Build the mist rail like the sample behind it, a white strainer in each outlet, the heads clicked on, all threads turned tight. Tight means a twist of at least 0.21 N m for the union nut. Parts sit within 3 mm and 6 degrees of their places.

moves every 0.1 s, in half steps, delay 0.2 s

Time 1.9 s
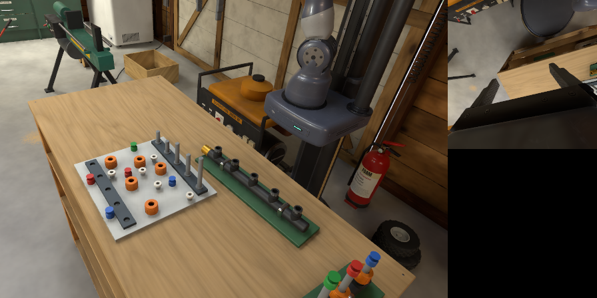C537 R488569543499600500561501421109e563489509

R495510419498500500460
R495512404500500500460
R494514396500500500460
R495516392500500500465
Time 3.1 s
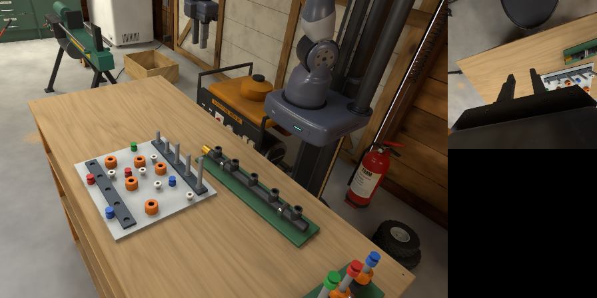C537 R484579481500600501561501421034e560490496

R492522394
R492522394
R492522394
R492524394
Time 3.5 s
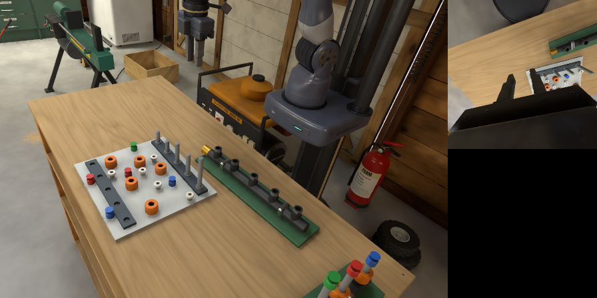C537 R483583457500600500562500421034e553493488

R492524394
R494526394
R494526396
R494526396
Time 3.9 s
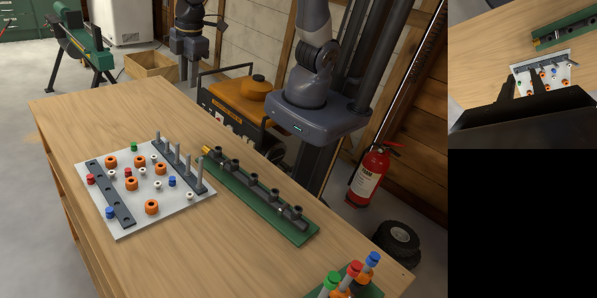C537 R481589434500600500562500421034e544499476

R494526396
R494528396
R494530400
R495528417500498500500
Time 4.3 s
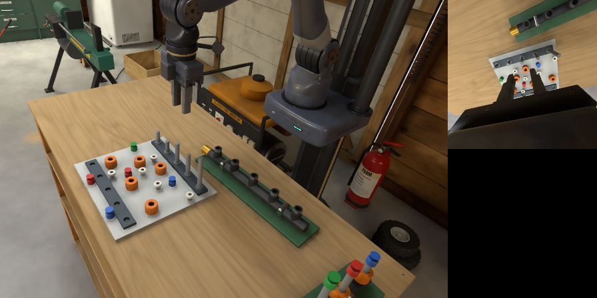C537 R480595410500600500562500421034e538508462

R497524435
R497516461
R499508480
R499502492
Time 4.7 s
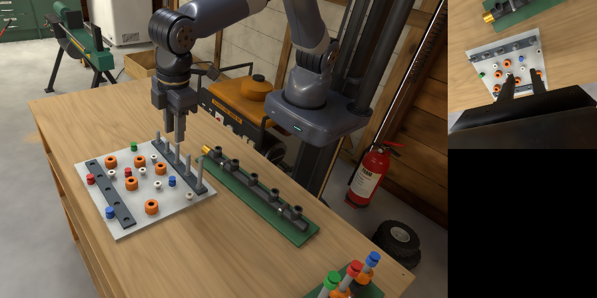C537 R479601393500600501562500422034e534518452

hold
hold
R501498504
hold
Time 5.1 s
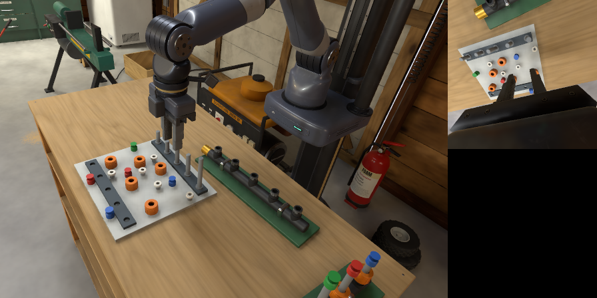C537 R478602391500600500562500422034e533519451

hold
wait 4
R501496504
hold
hold
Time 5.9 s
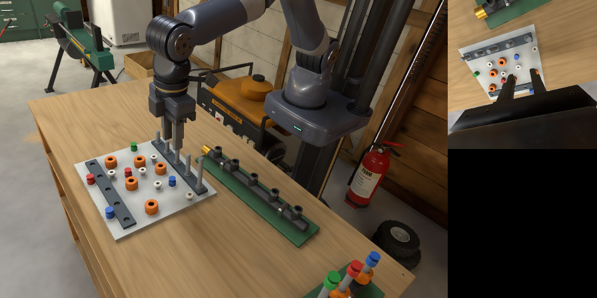C537 R478602391500600500562500422034e533519451

hold
R508512499
R517528494
R524546489
R530562486500502500500
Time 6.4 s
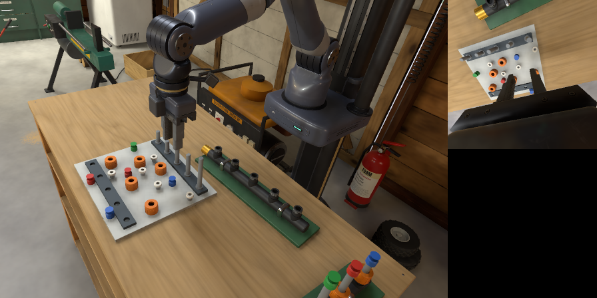C537 R480603391500600500562500422034e534519450

R535574483
R537580481
R528570486
R521556491
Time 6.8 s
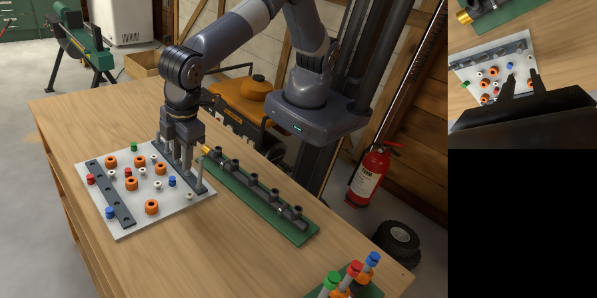C537 R486618387500600501562500421034e534524445

R513536496
R506518499
R502506502
hold
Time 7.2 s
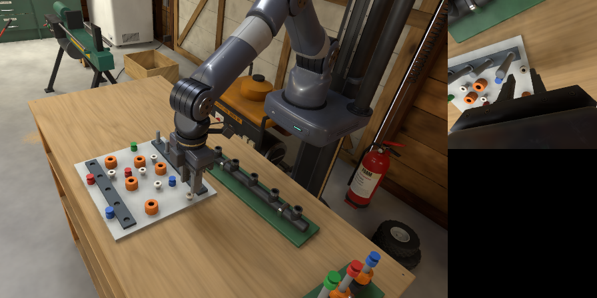C537 R490629385500600500562500421034e534527442

hold
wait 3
R500506500
R500514500
R502518500
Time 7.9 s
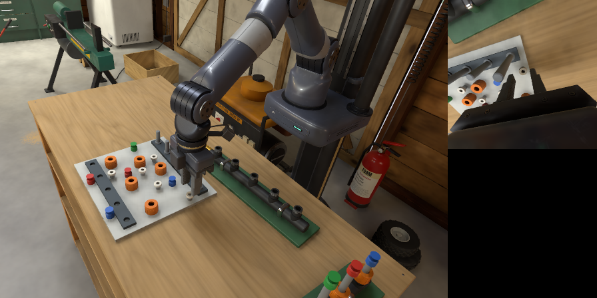C537 R490630385500600500562500421034e534528442

R502518502
R502516502
R500512502
R500506502
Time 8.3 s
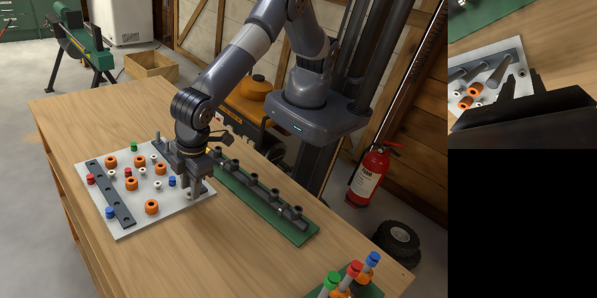C537 R490634384500600500562500421034e533530440

R500502502
hold
R500500502498500502496
hold
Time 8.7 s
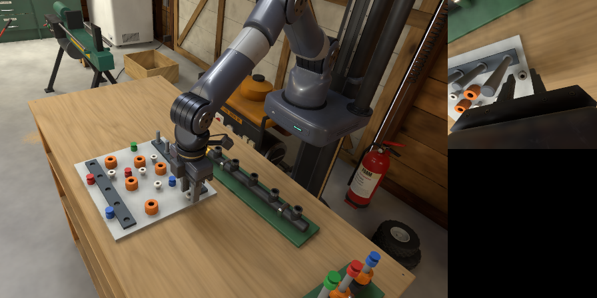C537 R490636384500600500562500421034e533530440

hold
R502498502500500500496
hold
R502498502500500500496
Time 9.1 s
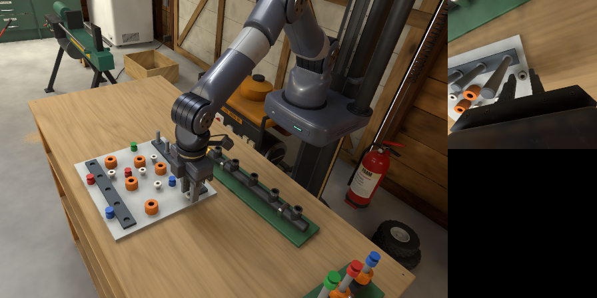C537 R490636384500600500562500421026e533530440

hold
R500498502500500500496
hold
R502498502500500500496
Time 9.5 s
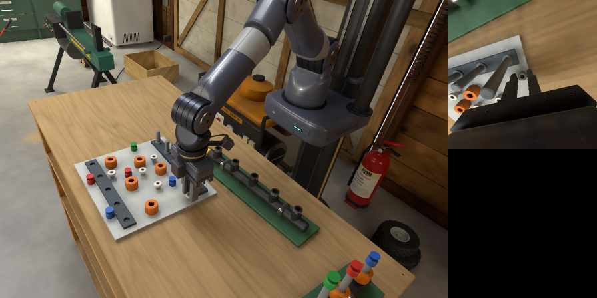C537 R490636384500600500562500421018e533530440

hold
hold
R500498502
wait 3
R502480502
R502460502500502500500
R504436503
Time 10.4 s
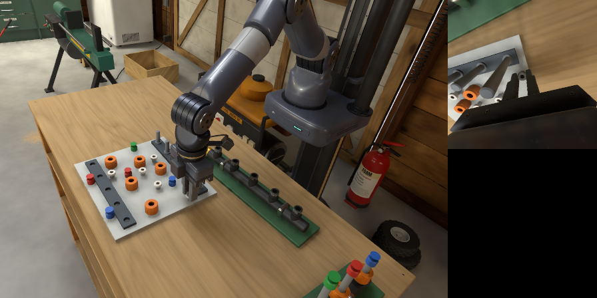C537 R490634384500600500562500421018e533529441

R508420501
R518408499
R531402496
R549408493500502500500
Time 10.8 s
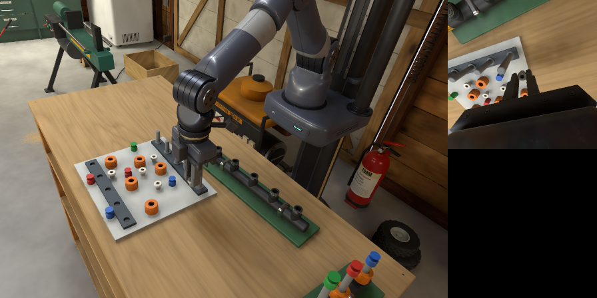C537 R492618384500600500561500421018e537521445

R568424489
R585450485
R597474483
R601498482500502498500
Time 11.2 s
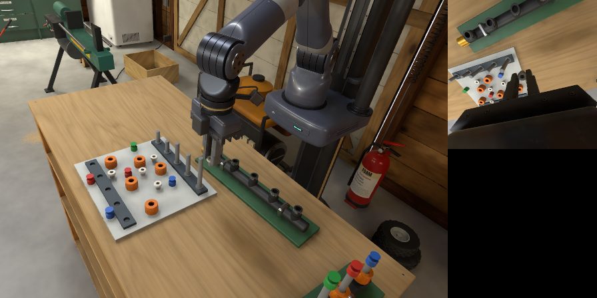C537 R506602381499600500560500420018e547512448

R603514484
R601528486
R597534485
R595540483500502500500
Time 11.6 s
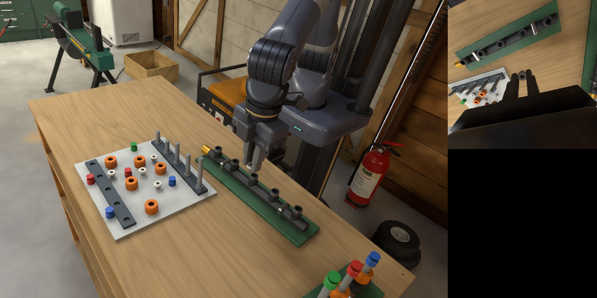C537 R528605377500600500560500420018e557509447

R591542484
R578540489
R560530492
R539520495
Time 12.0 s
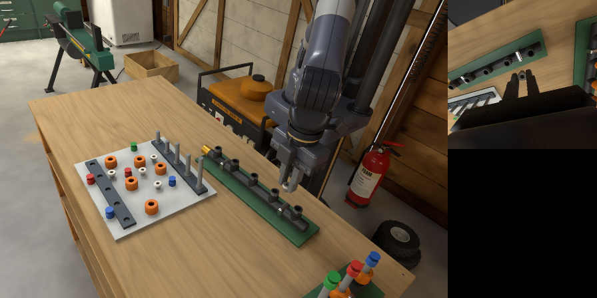C537 R548614373500600501559501419018e565510443

R520510499
R508502501
hold
R500498502
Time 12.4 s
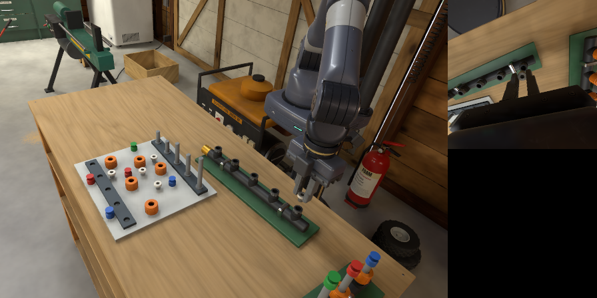C537 R554617372500600500559500419018e568511441

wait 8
R500510502
R500522500
R500530500
R500532500
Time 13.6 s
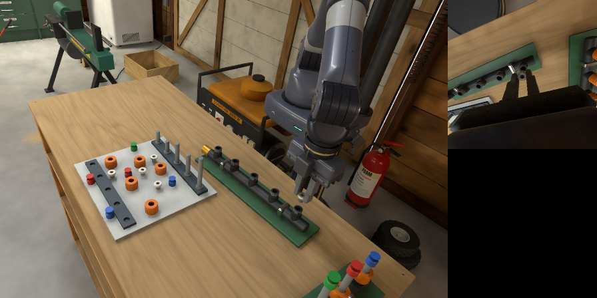C537 R554619372500600500559500419018e567512440

R500526502
R499516504
R499508504
hold
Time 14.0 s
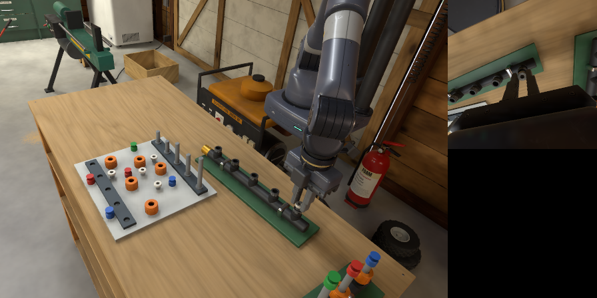C537 R554625372500600500559500419018e567515437

R500500502
hold
hold
hold
R500498502498500500512
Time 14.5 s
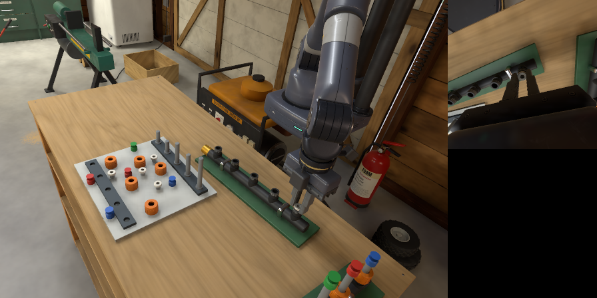C537 R554626372500600500559500419018e567515437

hold
hold
hold
R500488502500498500500
R497472504502492500500
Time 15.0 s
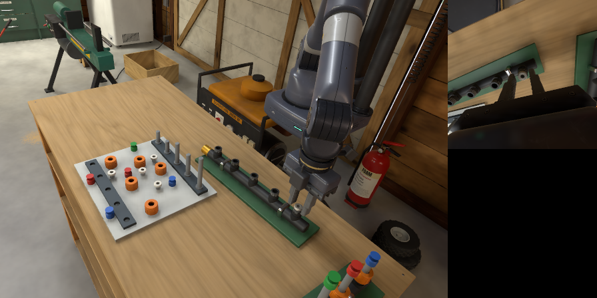C537 R553626372500600500559500419030e567515437

R481458507502482498504
R456450512503470494500
R433450519505458495500
R414456522507450495500
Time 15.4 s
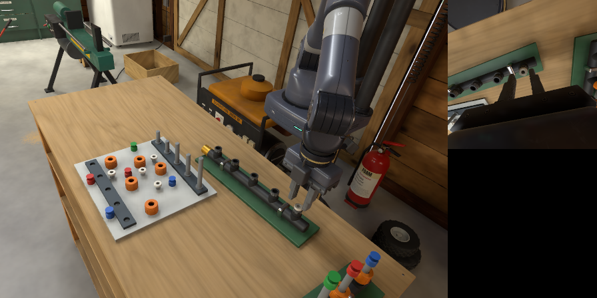C537 R551619373501600501567500425034e565512440

R403464527507448495500
R399472528507448495500
R397478528508446497500
R397484528508446497500
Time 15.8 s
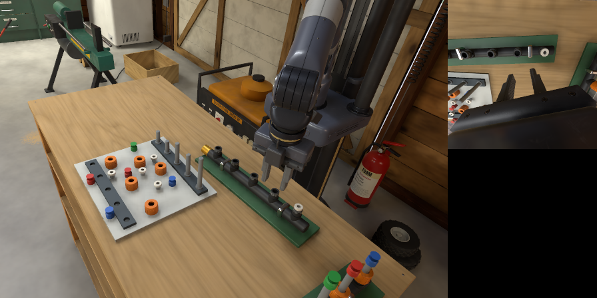C537 R531611378504600506589499454034e555513443

R395488528508448499500
R393492528508448501500
R395498528508446501500
R393502528508446501500
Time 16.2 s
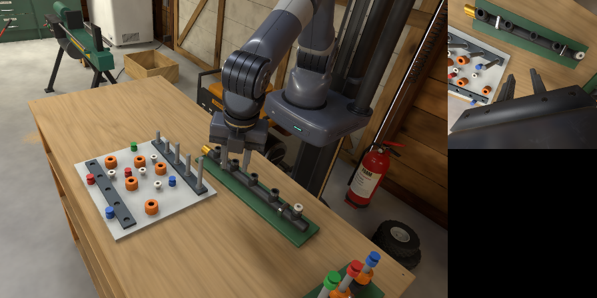C537 R509607383501599514600500493034e545518443

R393508526508446501500
R393512528510446503500
R395518526507448505500
R395522526507448505500
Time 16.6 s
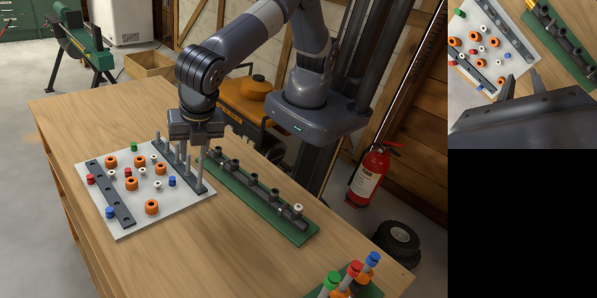C537 R485609389494598519595499533034e535526442

R398530524507446507500
R398536522505446507500
R400544521505446507500
R406552519505446509500
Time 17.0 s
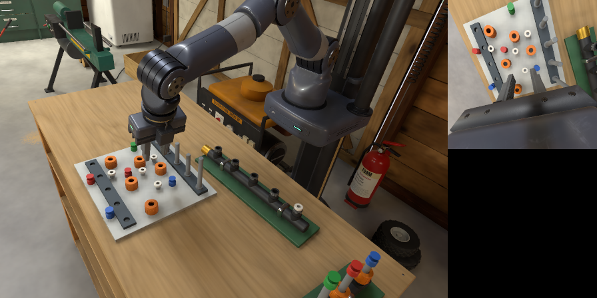C537 R462615394482596521574499567034e525536443

R419552517503452508500
R436546513501462506500
R456536510499476504500
R477524505500490502500
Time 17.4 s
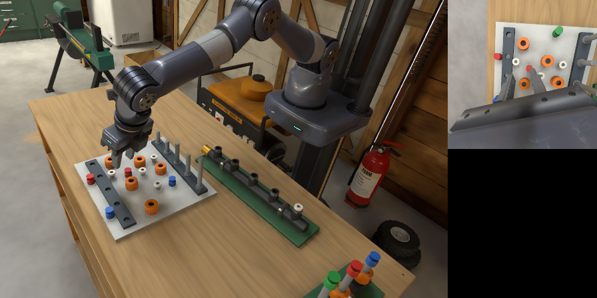C537 R443625398471594515545499589034e518545444

R490510503
R498502502
R500498502
hold
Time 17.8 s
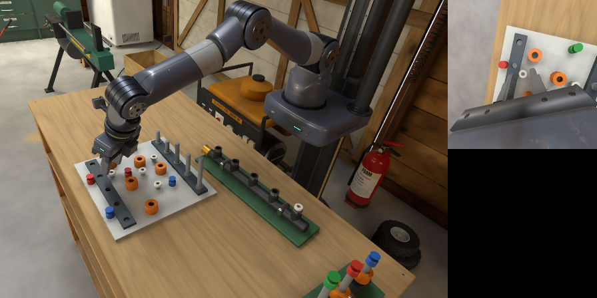C537 R438630399469594513539499592034e516548444

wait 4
R502504500
R502510500
R502514500
R502514502
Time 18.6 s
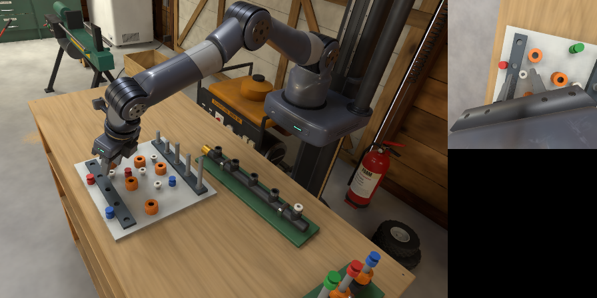C537 R438631398469594513539500592034e516549444

R502514502
R502510502
R502506502
R502504502
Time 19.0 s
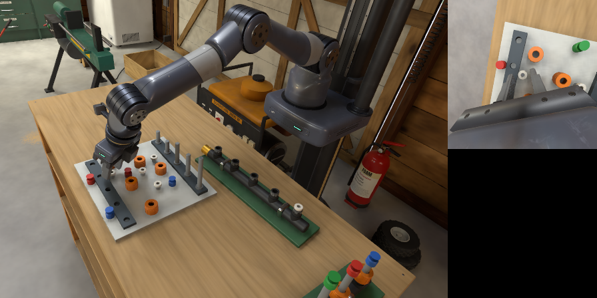C537 R438635398469594513539500592034e515550444

hold
hold
R500498502500500500496
hold
hold
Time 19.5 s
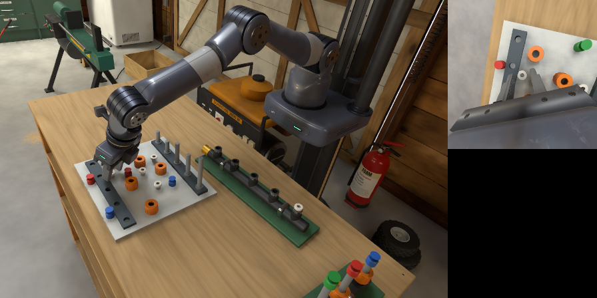C537 R438635398469594513539500592034e515551444

R502498502500500502496
hold
R502496500500500500496
hold
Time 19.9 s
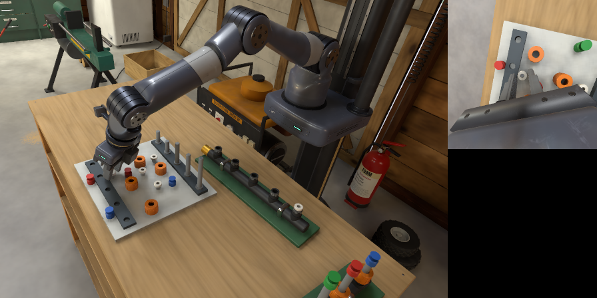C537 R438635398468594513539500592026e516550444

R500500502498500500496
hold
R502498502500500500496
R502498502
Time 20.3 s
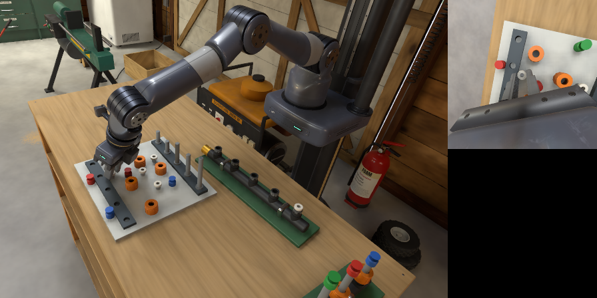C537 R438635398468594513539500592019e515550444

hold
hold
hold
R502482502500496500500
R506462501500492500500
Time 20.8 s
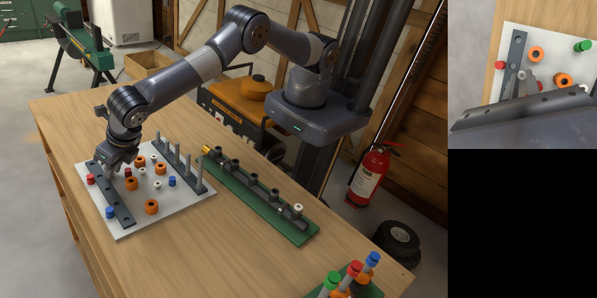C537 R438635398468594513539500592019e515550444

R518442499500488500500
R535432497500482500500
R555428494500476500500
R572430492500474500500
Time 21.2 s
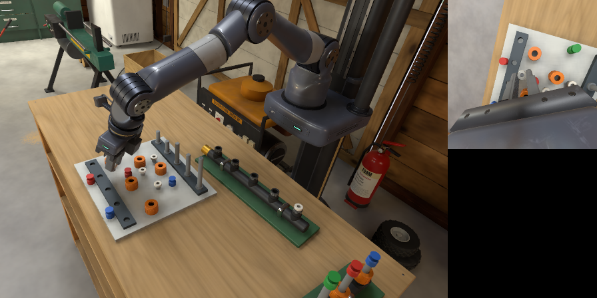C537 R442624398467594510530500595019e519540446

R582436491500474498500
R588446492500474498500
R592456491500474498500
R596460489500472500500
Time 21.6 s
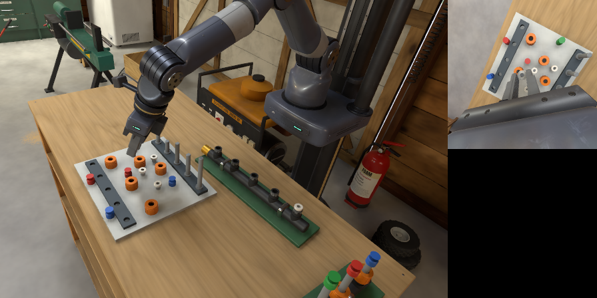C537 R459611396466594504510500599019e531521450

R596466489500472500500
R600472490500474498500
R600478490500474498500
R603484488498474500500
